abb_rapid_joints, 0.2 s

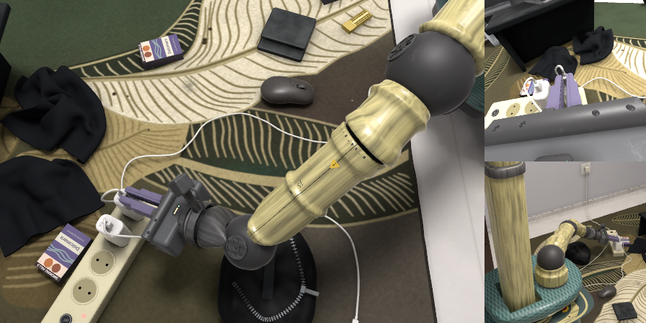R joints -52 99 -26 34 -61 53 -54, 704 363 121, 87 -39 -32, -41 -91 -1, 7. Torso joints 49. Camera 515 609 803, 1 -42 -91, -100 -3 0
MoveAbsJ [-52.2,99.2,-26.4,34.4,-61.0,53.3,-54.1], vmax, fine, tool0;
g_MoveTo 6.7;
Set_torso [49.0];

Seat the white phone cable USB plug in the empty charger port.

MoveAbsJ [-51.6,100.0,-25.6,33.5,-60.5,52.7,-54.9], vmax, fine, tool0;
g_MoveTo 0.4;
